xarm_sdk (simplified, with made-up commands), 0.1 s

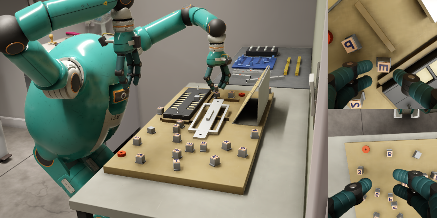R 336 -283 238, 0 0 -100, 0 100 0, 27, tips 0 -23 145, 12 22 147, -12 22 147. L 480 222 77, 1 0 -100, -66 -75 0, 26, tips 0 23 146, 12 -21 147, -12 -21 147. Base. Camera 806 -1202 539, -34 87 -36, 94 35 -6
right.set_servo_cartesian([336.1, -282.8, 238.4, 180.0, 0.1, -180.0])
right.set_gripper_position(184)
right.move_thumb(0.0, -22.7, 145.5)
right.move_index(11.5, 21.7, 146.8)
right.move_middle(-11.5, 21.7, 146.8)
left.set_servo_cartesian([480.0, 222.4, 77.0, -179.8, -0.2, -41.2])
left.set_gripper_position(177)
left.move_thumb(0.0, 22.5, 145.6)
left.move_index(11.5, -20.9, 146.5)
left.move_middle(-11.5, -20.9, 146.5)
base.move(0.0, 0.0, 0.0)

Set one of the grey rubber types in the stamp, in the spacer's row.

right.set_servo_cartesian([336.1, -282.8, 238.1, 180.0, 0.0, -180.0])
right.move_thumb(0.0, -22.9, 145.5)
right.move_index(11.5, 21.6, 146.8)
right.move_middle(-11.5, 21.6, 146.8)
left.set_servo_cartesian([479.7, 220.4, 70.0, -179.6, -0.7, -41.2])
left.move_thumb(0.0, 22.6, 145.5)
left.move_index(11.5, -21.0, 146.4)
left.move_middle(-11.5, -20.5, 146.4)
base.move(0.0, 0.1, 0.0)
